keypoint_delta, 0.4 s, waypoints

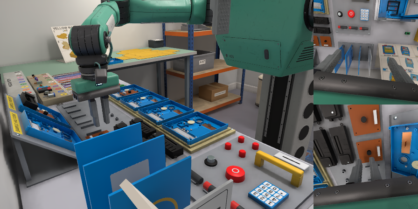R -162 258 554, 0 100 1, -82 1 -58, 18. L 107 15 245, 0 100 0, 47 0 -88, 110. Camera 307, -2 37 93, 100 5 0

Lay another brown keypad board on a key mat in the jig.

R498508485499499500499499500 L500500501500499499500500499
